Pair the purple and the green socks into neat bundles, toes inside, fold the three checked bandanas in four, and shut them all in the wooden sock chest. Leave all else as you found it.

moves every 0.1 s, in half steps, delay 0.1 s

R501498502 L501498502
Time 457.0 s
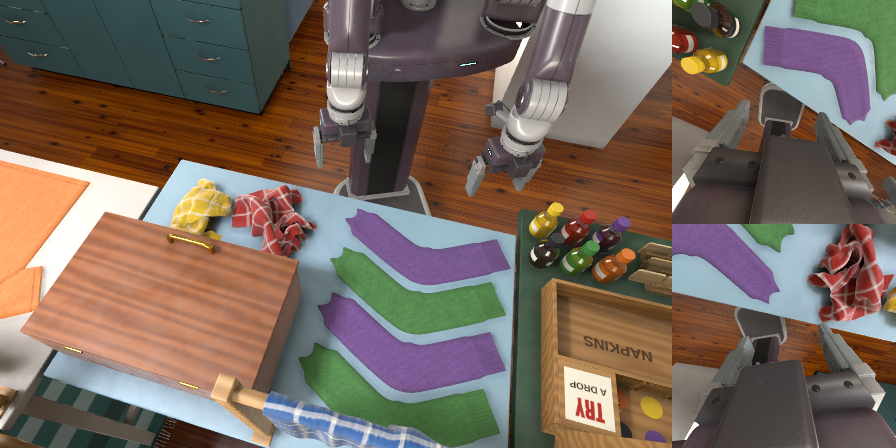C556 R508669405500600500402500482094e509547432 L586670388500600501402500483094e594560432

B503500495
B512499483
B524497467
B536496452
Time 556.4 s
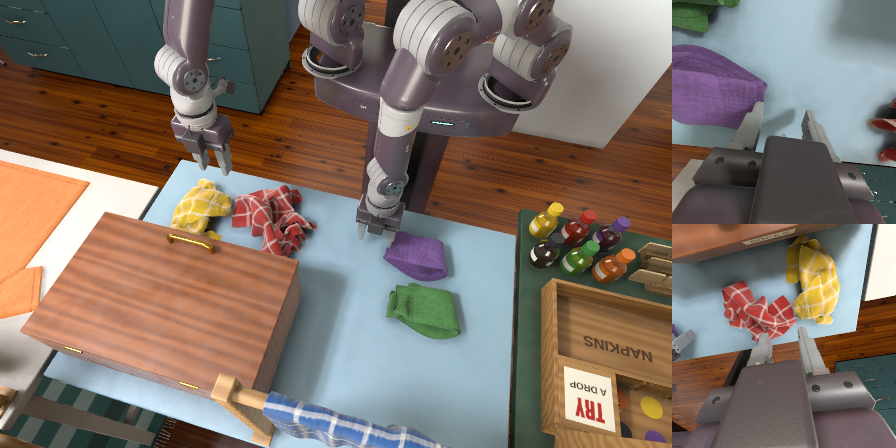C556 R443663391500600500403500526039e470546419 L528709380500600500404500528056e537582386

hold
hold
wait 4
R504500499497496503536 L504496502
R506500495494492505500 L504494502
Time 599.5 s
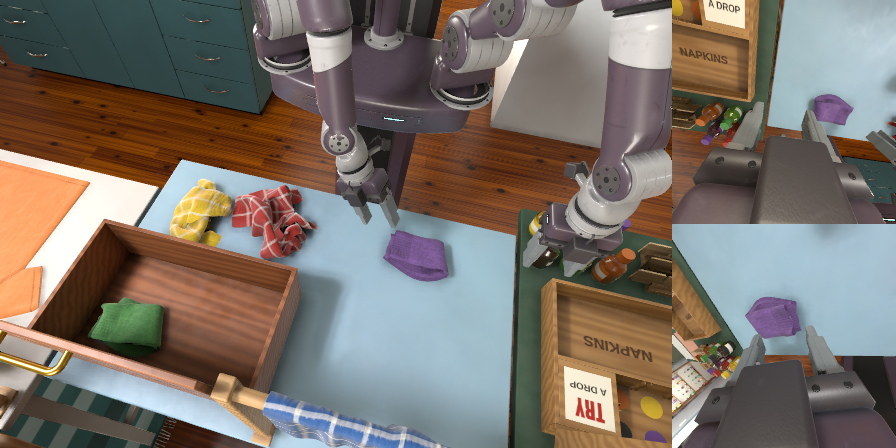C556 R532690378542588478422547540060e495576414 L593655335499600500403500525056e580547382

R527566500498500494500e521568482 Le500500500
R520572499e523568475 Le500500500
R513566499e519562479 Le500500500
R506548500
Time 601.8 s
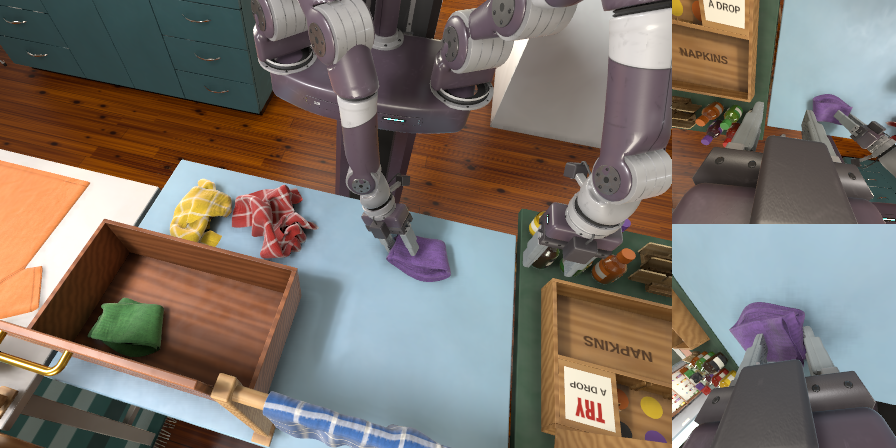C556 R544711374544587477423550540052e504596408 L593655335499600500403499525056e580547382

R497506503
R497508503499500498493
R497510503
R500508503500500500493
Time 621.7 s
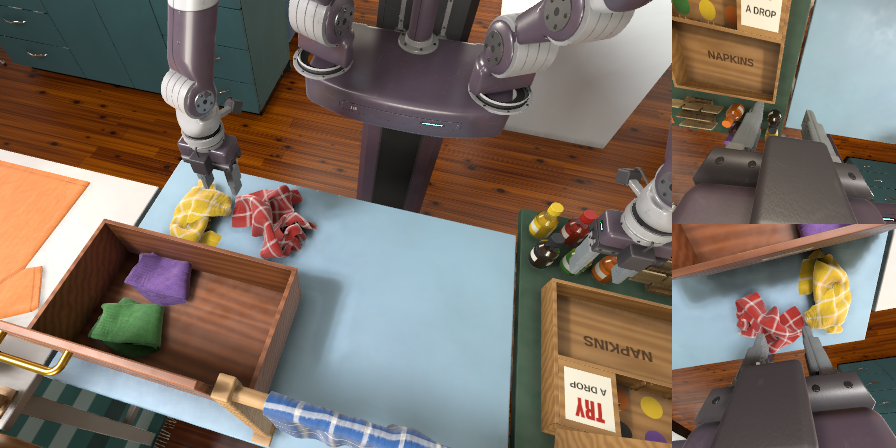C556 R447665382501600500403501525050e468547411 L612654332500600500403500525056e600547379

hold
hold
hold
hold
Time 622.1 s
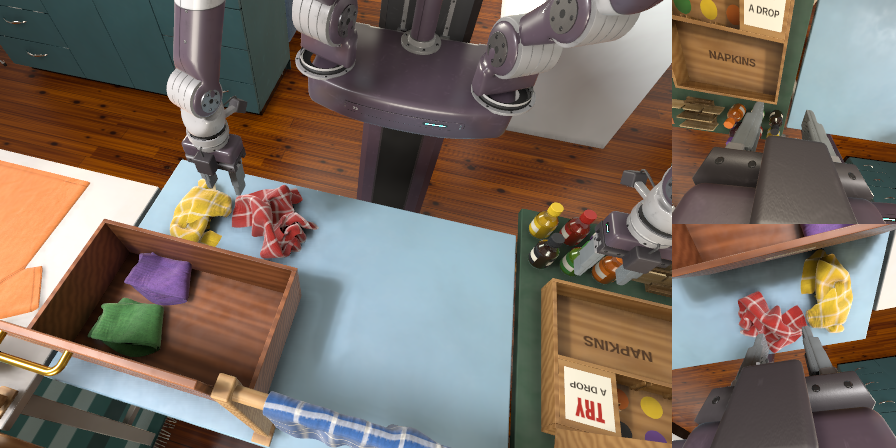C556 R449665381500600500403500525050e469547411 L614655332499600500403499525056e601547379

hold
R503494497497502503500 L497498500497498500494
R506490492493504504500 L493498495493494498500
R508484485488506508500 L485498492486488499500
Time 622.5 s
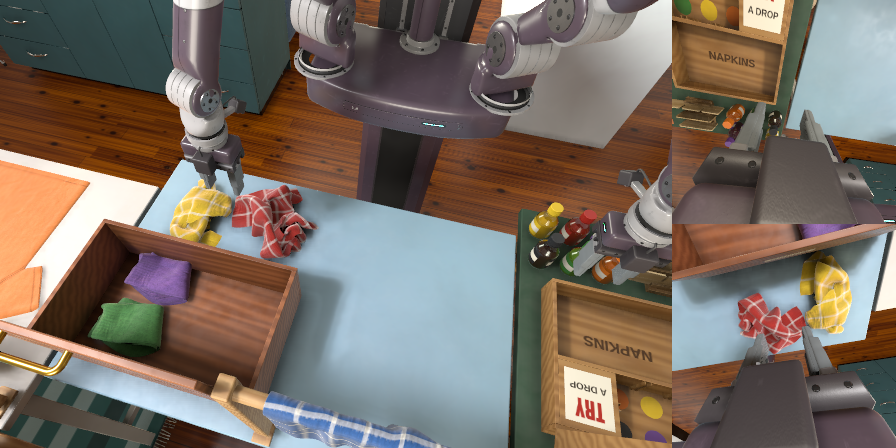C556 R449664380499600498404499527050e470546411 L613655331500600498403501523050e600546379

R510480478484508509500 L478498487480484499500
R513476473479510510500 L473496484477482498500
R513474470477510510500 L471496482476482500500
R515474468477510510500 L473496481474480501500
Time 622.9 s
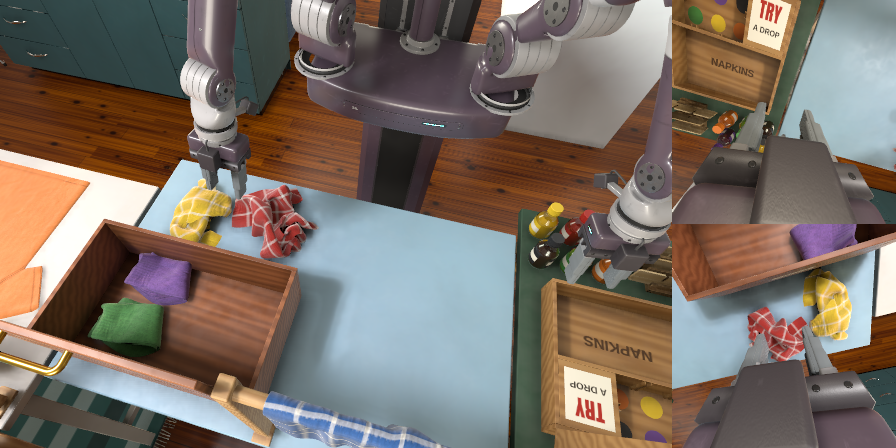C556 R452660375491598484406497534050e475543414 L608655328503598483401505510050e597544382

R516476467475512508500 L473496481476480503500
R519476467476512505500 L473496481476482505500
R519478467476510505500 L473496481474482507500
R519478467476510505500e523498514 L473496481474482507500e493496501
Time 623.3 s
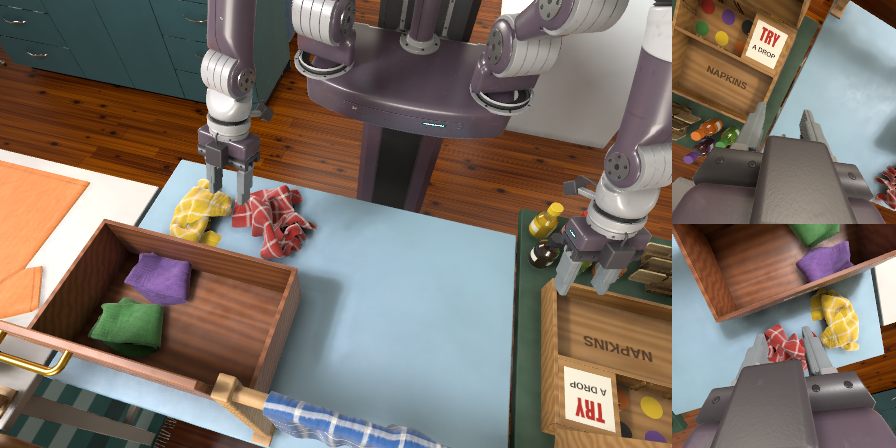C556 R455655368485594470409498541050e479541416 L603654324504595468400503497050e594543383

R521480466476512503500e524502516 L473496481475482508500e484500500
R524480463475512498500 L473496481475482511500e487504498
R524480463473510497500 L470494481476484513500e488502495
R525482465473508497500 L470494481476484515500e491504492
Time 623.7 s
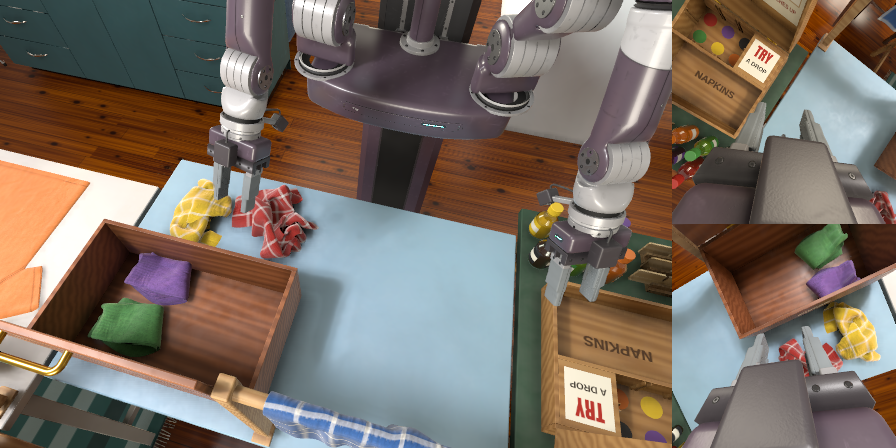C556 R460651360481586453413507549050e484541419 L597654319504586450402494481050e591543383

R524484466473508497500 L473496481476484515500e491506489
R524488466473510494500 L476494481476486515500e491508489
R524490466475510493500 L476494481476486515500
R525490468475508493500 L477494483478486517500
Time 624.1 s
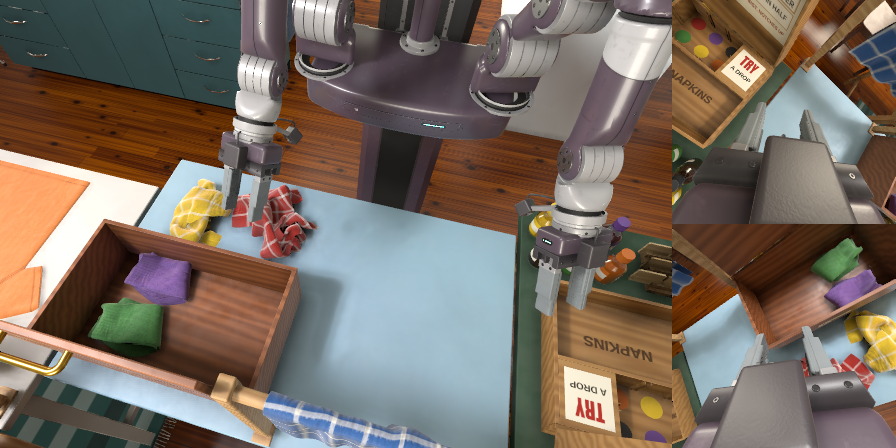C556 R465649352480577439417520553050e486542417 L592653314502577436406480472050e589545380

R526492466474506491500 L477494483479486518500
R528494465472506490500 L479496481477488520500
R531494462473508487500 L479496481477488520500
R532494461473506484500 L480496483479488521500
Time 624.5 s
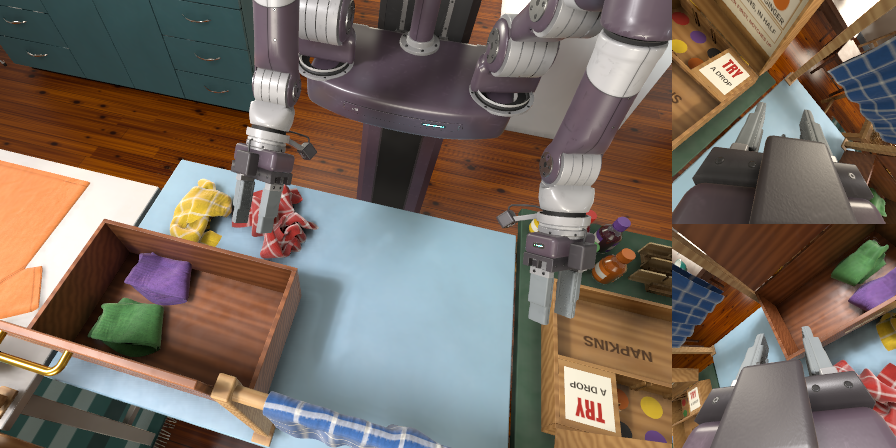C556 R471647344482566427423536552050e487545412 L587653310500566425413463468050e587548376

R535496461474506483500 L481496485481490521500
R537496463474504483500 L481498485481490521500
R538496462474504480500 L481498485481490521500
R538496462476504478500 L481498485481492521500
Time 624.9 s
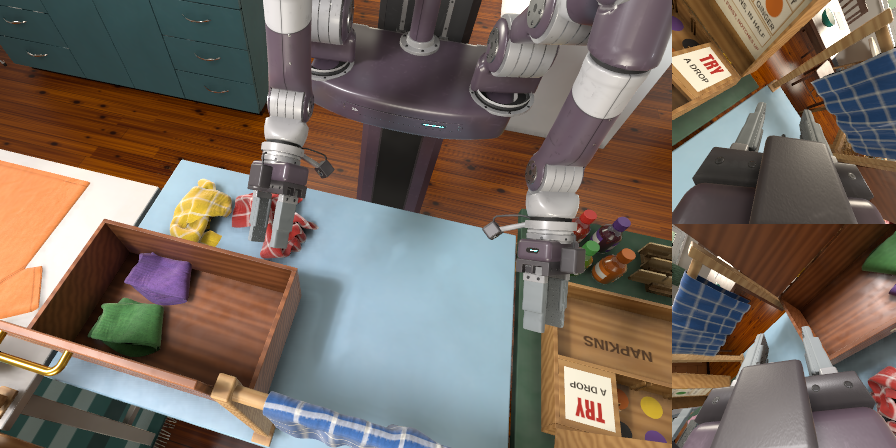C556 R479647336487553417431556546050e489550406 L583652306497555416423446467050e586553371

R538496462476502478500 L481500485481492521500
R537496463476502478500 L484500485481492524500
R535498464477502477500 L484500485481494524500
R534498463477502477500 L483502483481494524500
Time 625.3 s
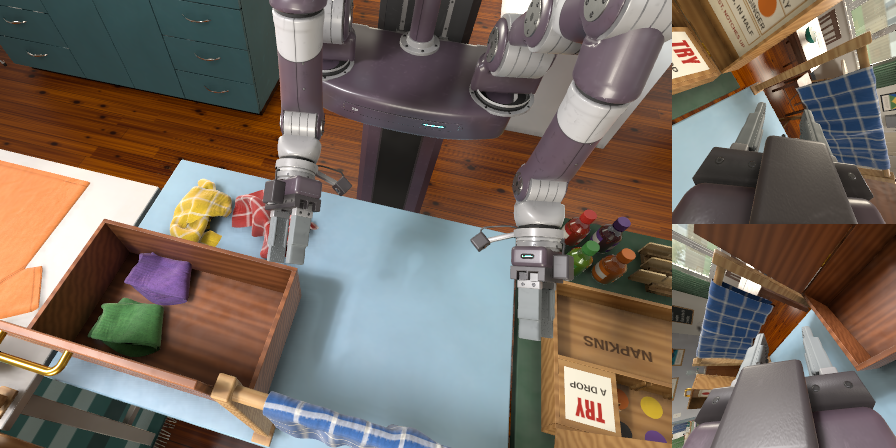C556 R487646327493541409443573537050e492556399 L580653302494542409435429471050e584560364

R532498464477500477500 L483502483483494523500
R528498465479500476500 L481500482483496526500
R524498466480502477500 L483502483483496526500
R521498466479502479500 L481502482481498524500
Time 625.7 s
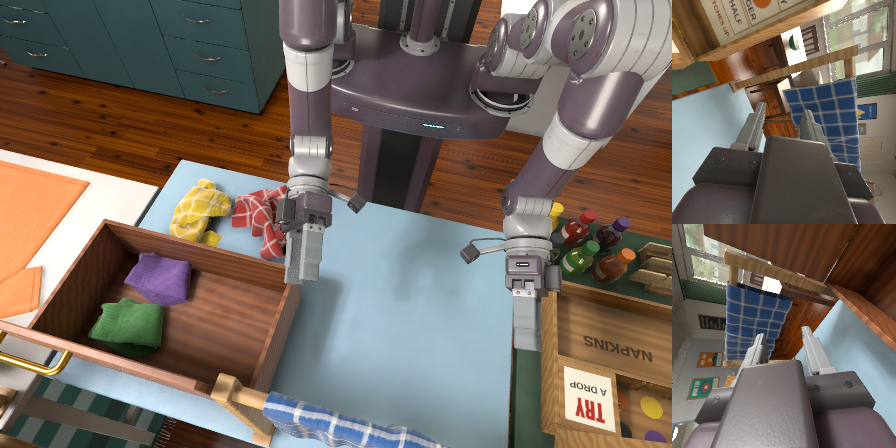C556 R493646319497528404457587526050e495563392 L576654297491529405450416479050e582568359

R516500467479502479500 L481502482481498524500
R512502468479502479500 L481504482483500526500
R511504467480504480500 L481506482483500526500
R508508467480506483500 L482508479483500526500
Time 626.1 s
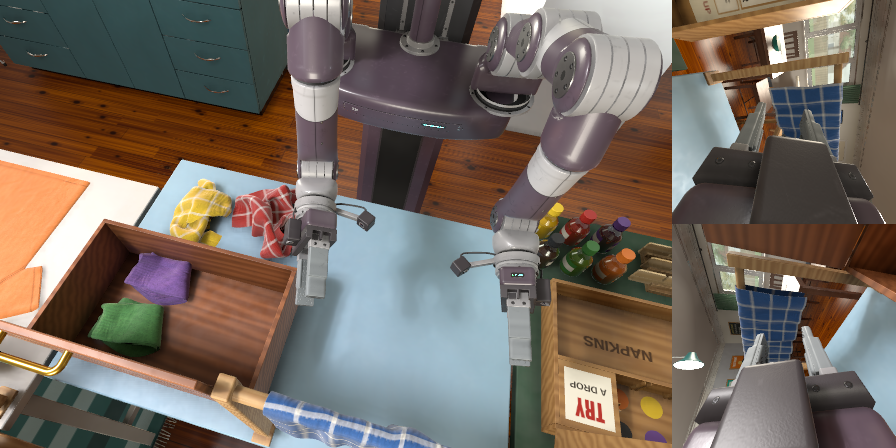C556 R496647312498514401472595513050e497572386 L572655293488514402467406491050e579578353

R505512466478508484500 L482510479484502527500
R505518466478510487500 L482512479482504529500
R504520468478510487500 L480512477483504526500
R500522466477512488500 L483514475481504524500
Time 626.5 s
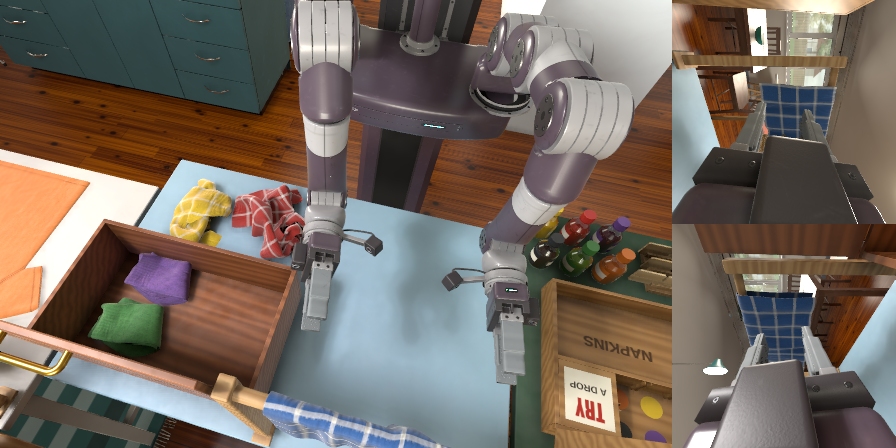C556 R498650305493501400482598502050e499582381 L569658288486501401484401502050e578586350

R497524466475512490500 L485516473480504523500
R492528467472510492500 L486516472476504518500
R492528467471508494500 L486516472475504514500
R490530467469506495500 L488516474472504511500
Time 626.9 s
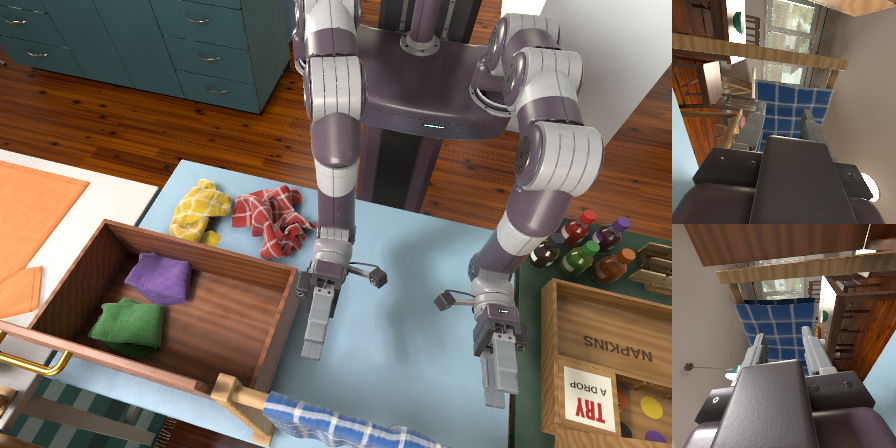C556 R497656297485482403489598484050e503598376 L566661281484482403499402518050e576601347

R489532469470506497500 L490516474471504509500
R488534474470504499500 L493516477473502508500e503592519
R490532477473502500500 L493514480474502507500
R493522485479502500500 L494508490480502504500
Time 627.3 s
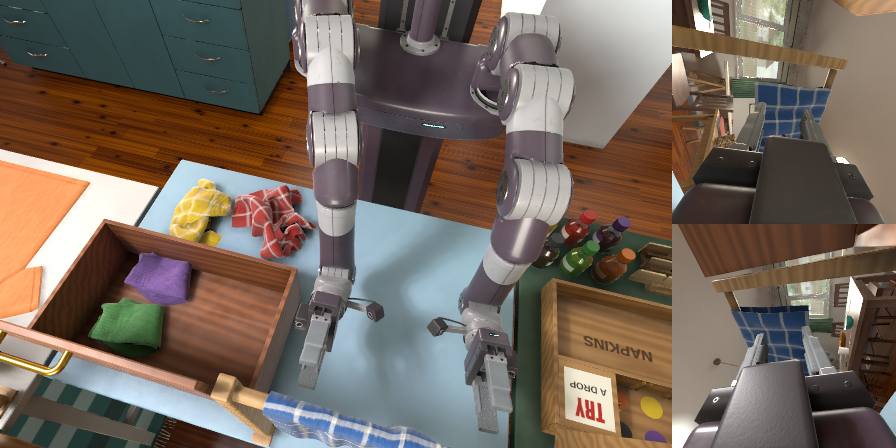C556 R495663289482462409490592463050e503621374 L564665275484462409506408538050e576619347

R493516492487502501500 L496508493489500502500
R497506497 L499500498496500501500
hold
hold
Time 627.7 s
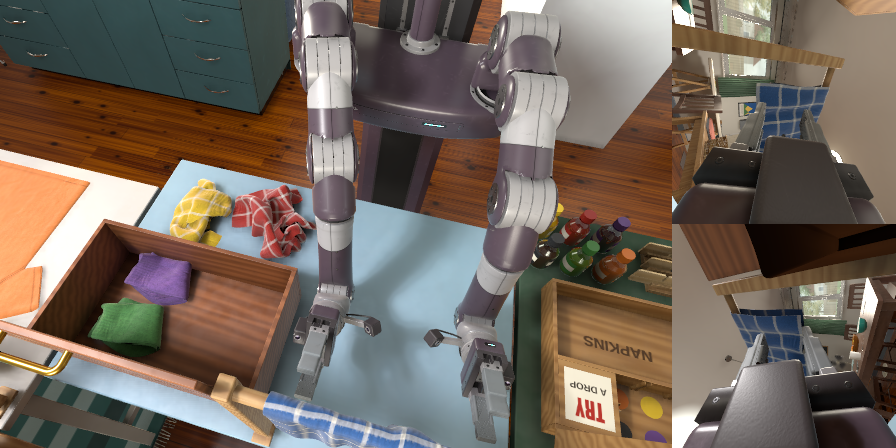C556 R494666288481454413490589456050e502635376 L563666274484455412509411545050e576629350

hold
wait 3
L501496502
hold
hold
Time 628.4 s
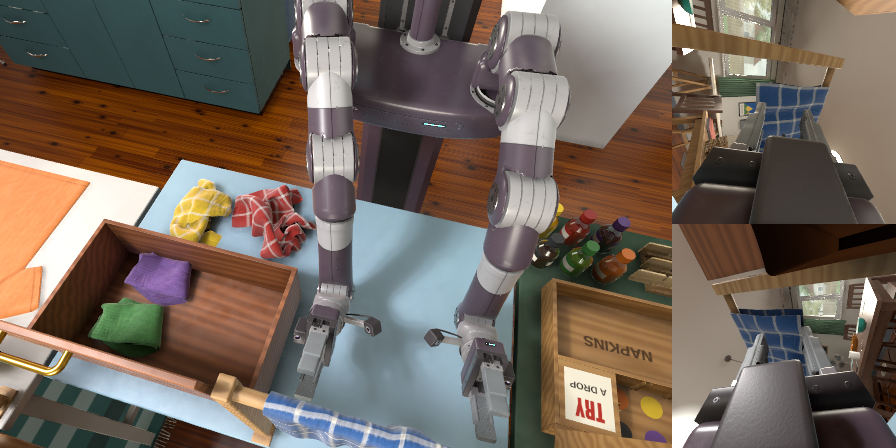C556 R494666287481455413490589456050e502635376 L563666274484455412508411544050e576628350

hold
L499500496
L499504487
L499506474
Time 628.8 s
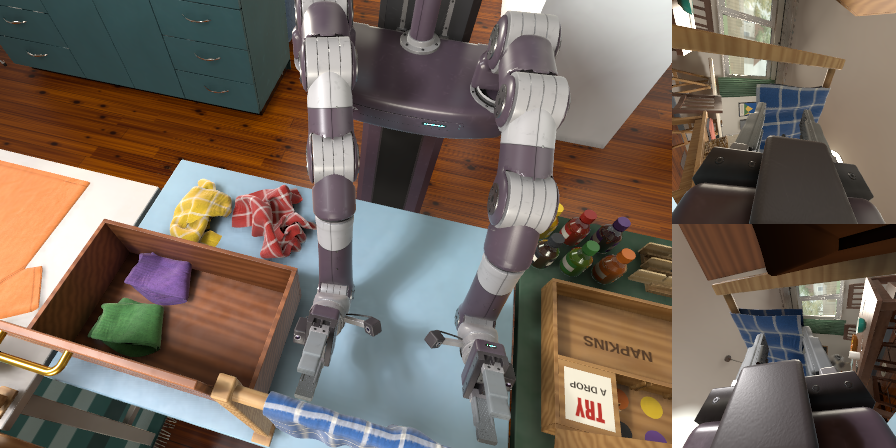C556 R494666287481455413490589456050e502635376 L563667272484455412508411545050e577629350

L497506466
L493502458
L492500457
L490494458
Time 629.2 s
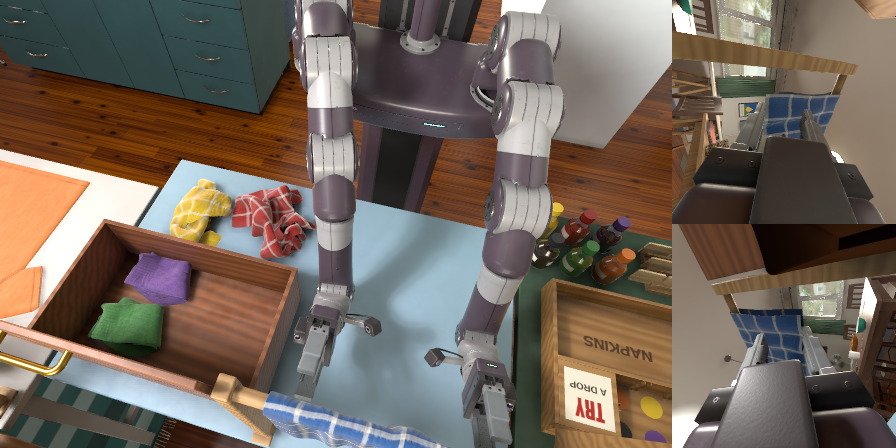C556 R494666287481455413490589456050e502635376 L563668263484454413509411545050e577636351

L488490462
L489488472
L494490484
L498492494
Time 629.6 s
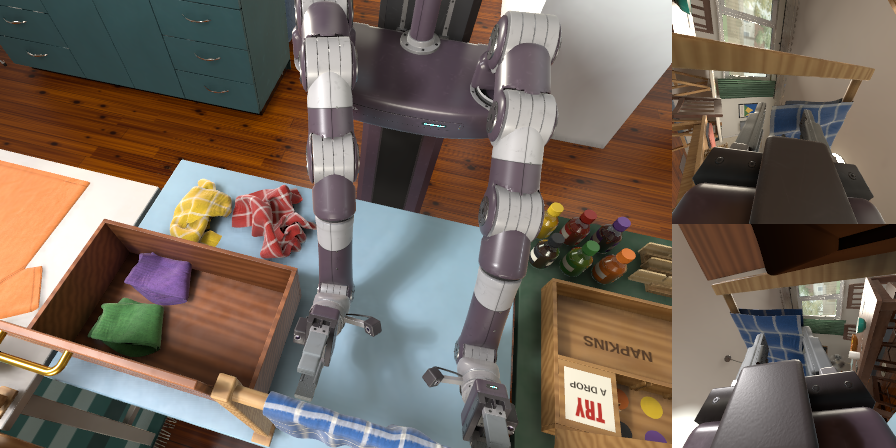C556 R494666287481455413490589456050e502635376 L561667257484454413509411545050e577640352

hold
hold
hold
L497496503499500498460
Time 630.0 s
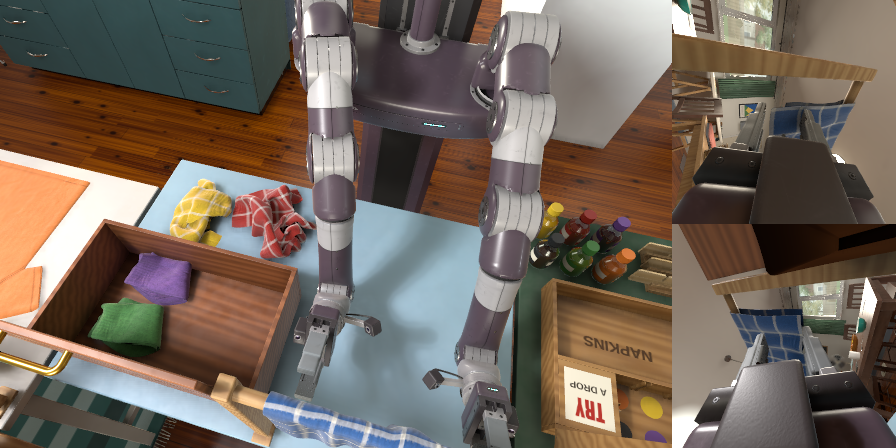C556 R494666287481455413490589456050e502635376 L561666256484455412509411544050e577640352

L497496503499500498460
L500498503500500500466
hold
hold
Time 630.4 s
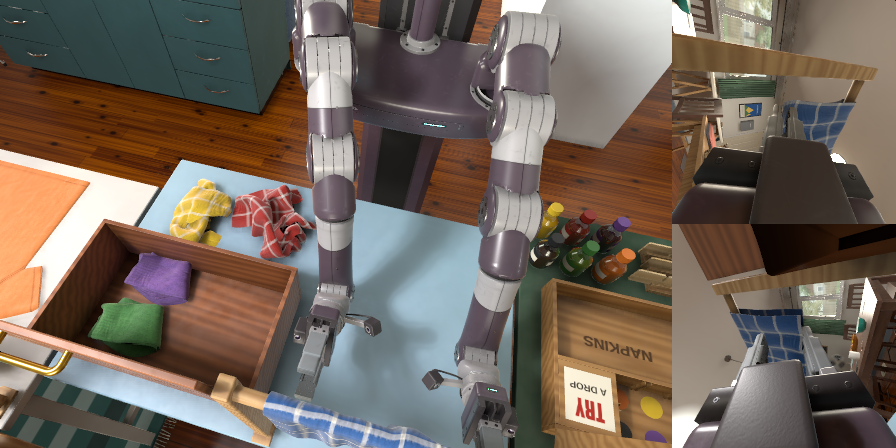C556 R494666287481455413490589456050e502635376 L561666256484455412508411545002e577641352

hold
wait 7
L502494514
L507492526
L511488540
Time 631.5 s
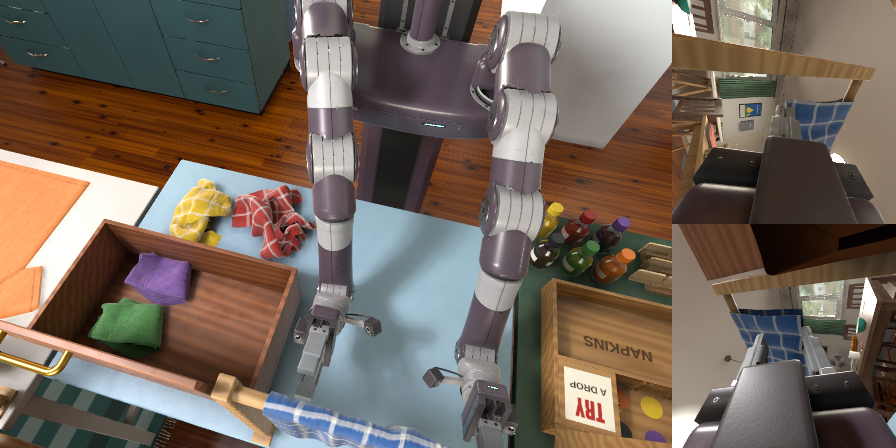C556 R494666287481455413490589456050e502635376 L561666257484455412508411544002e577639352

L516484555
L517480562
L517482559
L512486548
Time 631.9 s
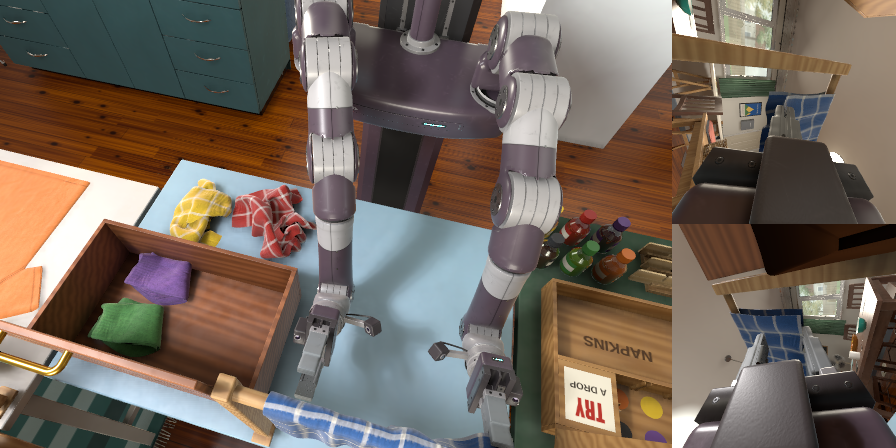C556 R494666287481455413490589456050e502635376 L565663270484455412508410544002e578626349

L509490535
L504492517
L501494507
hold
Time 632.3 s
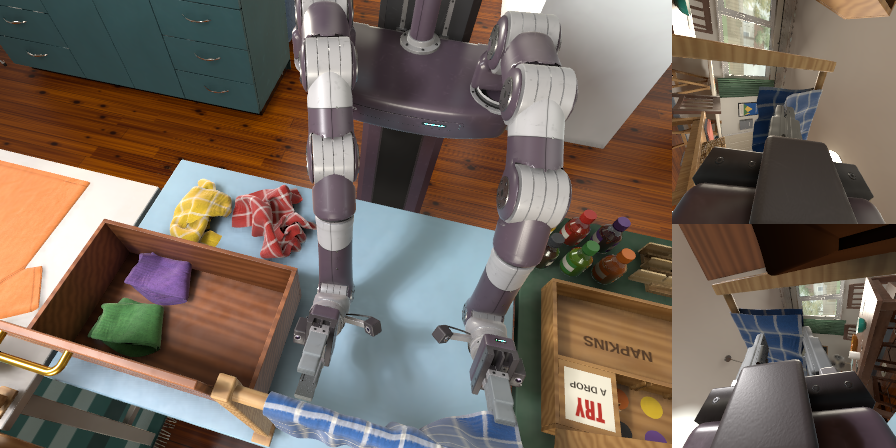C556 R494666287481455413490589456050e502635376 L566662274484455412508411545002e578623349

hold
hold
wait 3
L502494509503500500500
L506490516507500499500
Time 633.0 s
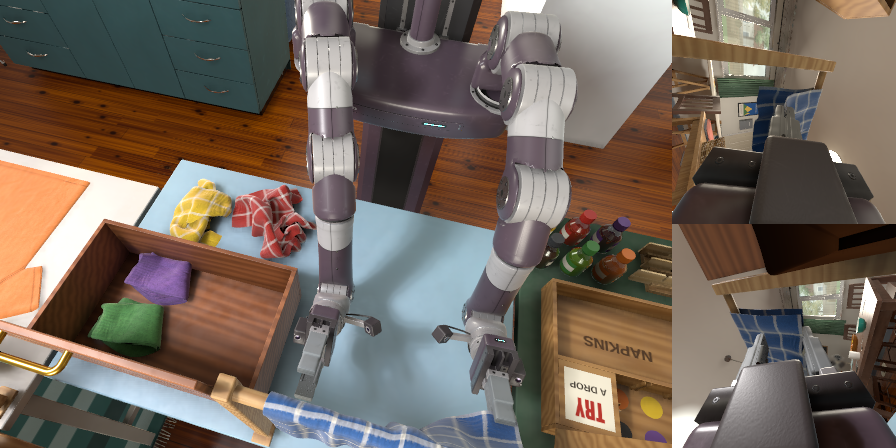C556 R494666287481455413490589456050e502635376 L566662274484455412508410544002e578623349

L508480527513500497500
L510472536517500496500
L514464541522500494500
L515462542523500496500
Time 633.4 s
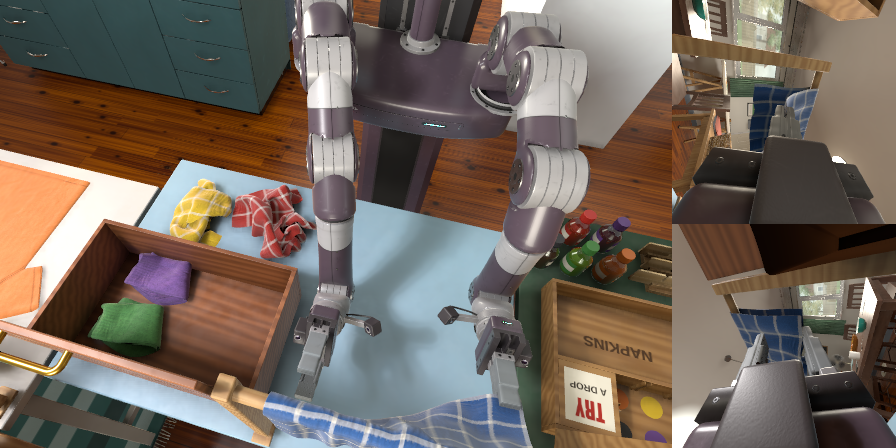C556 R494666287481455413490589456050e502635376 L568658280483466408506406534002e579613349

L515458542521500497500
L513456539520500496500
L512454535517500496500
L511456531515500495500
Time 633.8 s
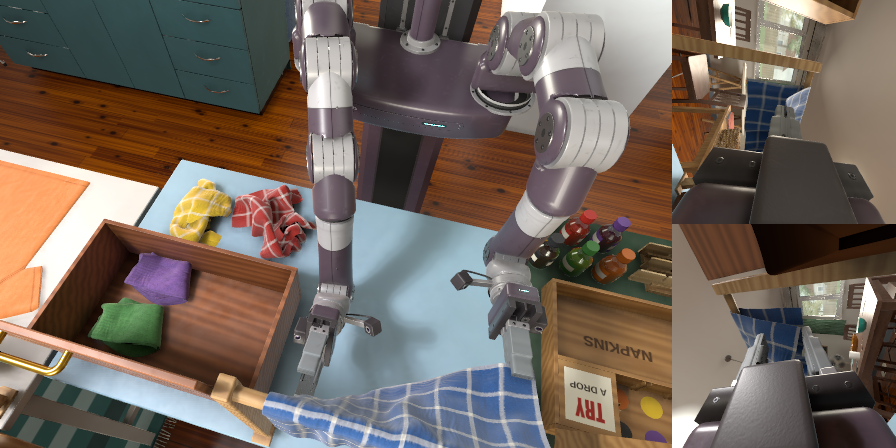C556 R494666287481455413490589456050e502635376 L571648289482483403503401517002e582590352

L508466522511500498500
L505478515507500499500
L502488509504500499500
hold
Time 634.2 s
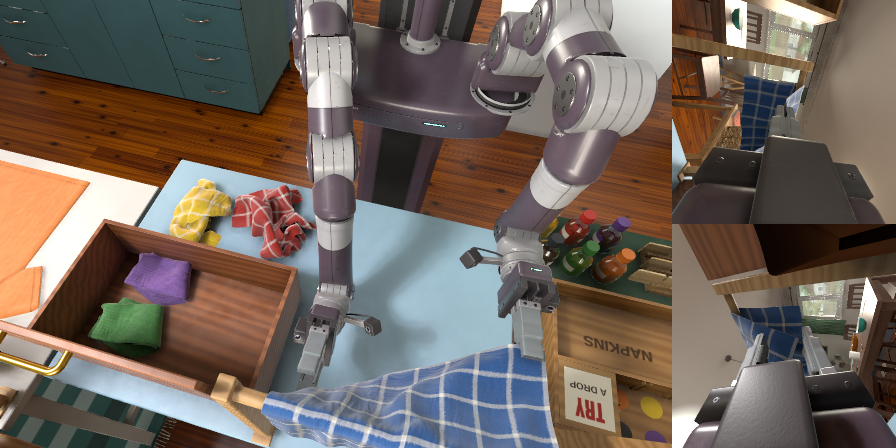C556 R494666287481455413490589456050e502635376 L573644292482489402502401510002e583581356

hold
hold
R510498499500494500510
R523496493503488500500
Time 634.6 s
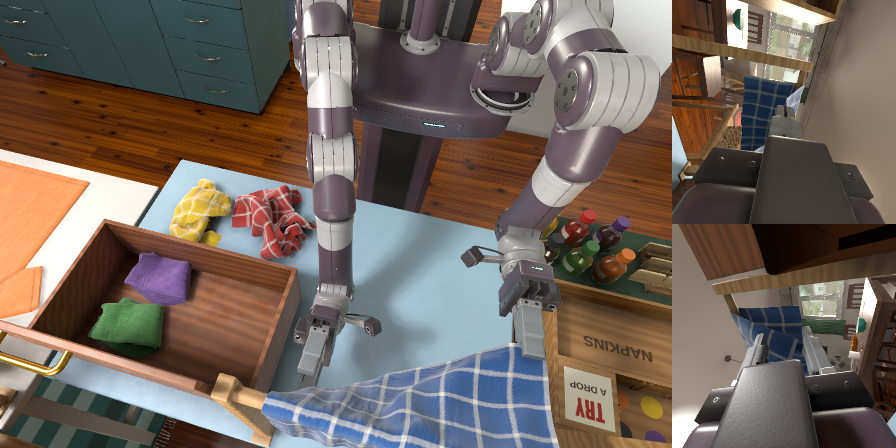C556 R495666287482455413491589456057e502635376 L573644292482490402502401510002e584581356

R531496484504480499500
R531494475504476499500
R518492466503484500500
R503488458
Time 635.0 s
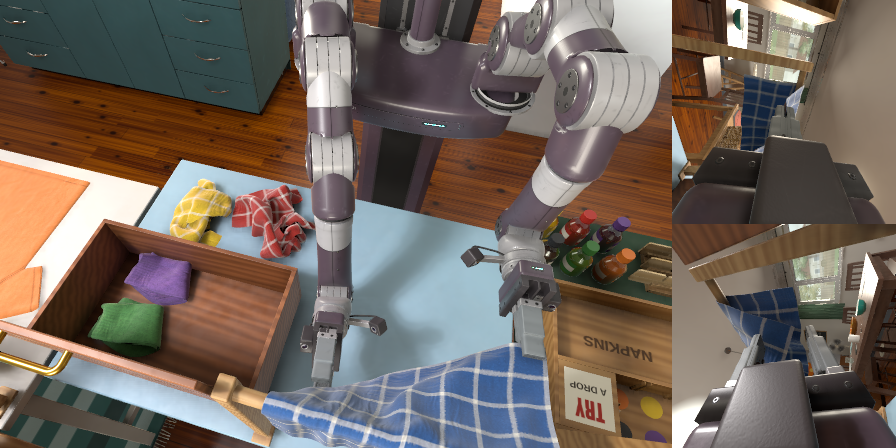C556 R501666282494457410497590457060e501635375 L573644292482490402502401510002e584581356

R494486466
R493486480
hold
hold
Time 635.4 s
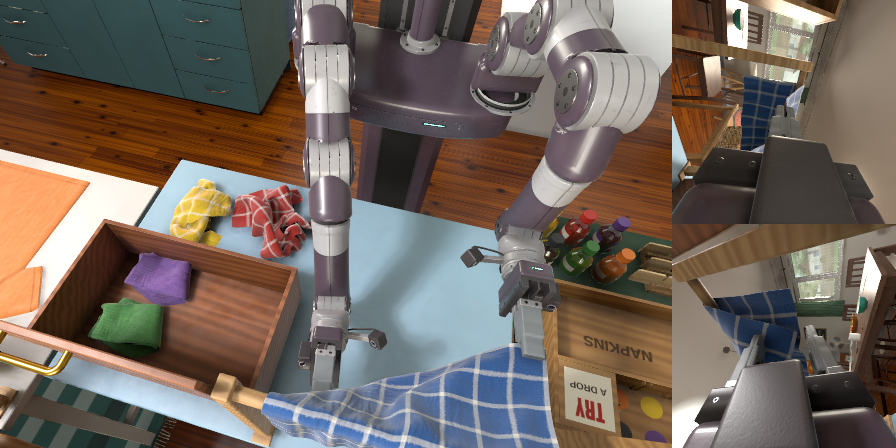C556 R501664276494457410497590457060e500638375 L573644292482490402502401510002e584581356

hold
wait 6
R498498501500498500460
R498498501500498500460
R498496504500500500460
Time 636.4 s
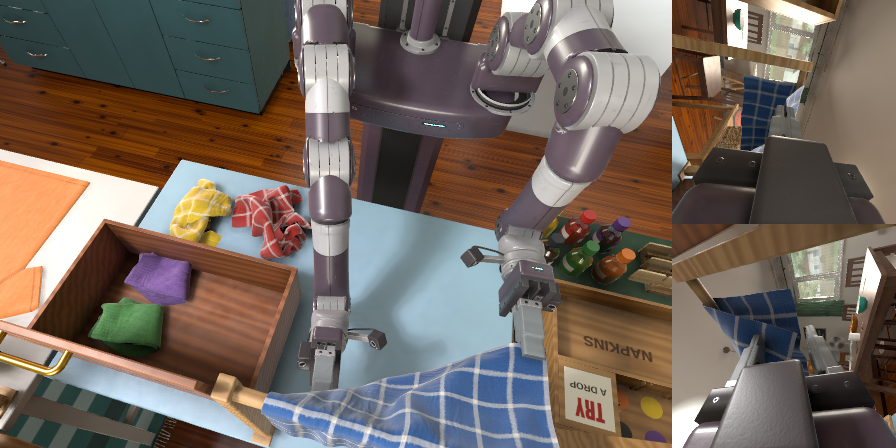C556 R500664276495458410497591458046e500638375 L573644292482490402502401510002e584581356

R498496504500500500490
R500496503500500500490
R500498503500500500490
R500498503500500500490
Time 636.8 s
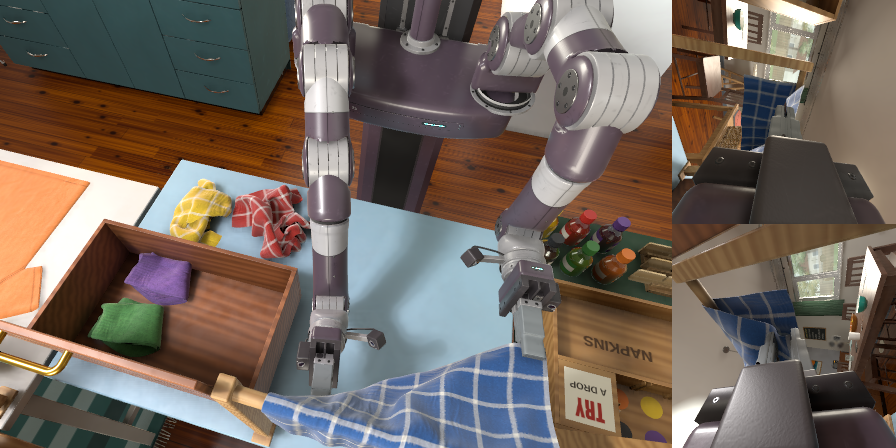C556 R500664276495458410497591458011e500637375 L573644292482490402502401510002e584581356

R500498503500500500494
R500498503500500500494
hold
hold
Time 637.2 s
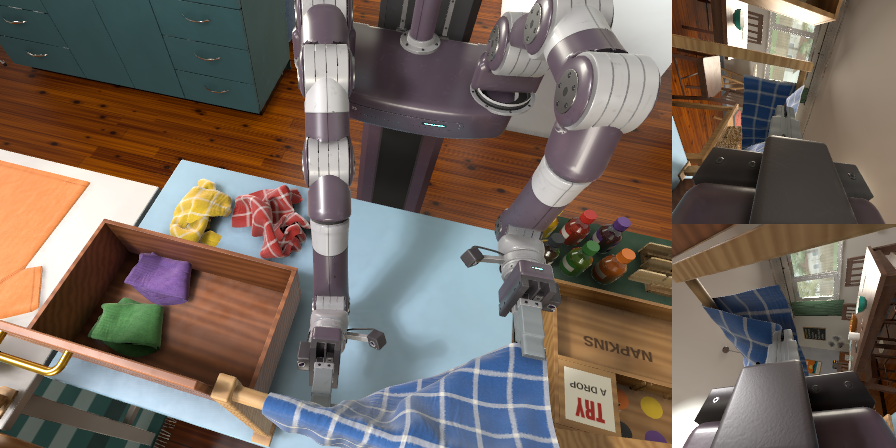C556 R501664276495458409497591458002e500637375 L573644292482490402502401510002e584581356

R498496504
hold
hold
hold
